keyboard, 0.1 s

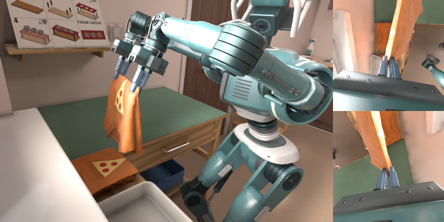R -162 207 775, -36 90 -23, -77 -43 -47, 7. L -81 208 645, -37 90 -23, 77 44 46, 7. Base. Camera 516, 3 39 92, 100 -7 0

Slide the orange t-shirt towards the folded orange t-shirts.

R> a7 s11 k1 q1 j1 x3 L> a4 s9 k1 q1 j1 x1
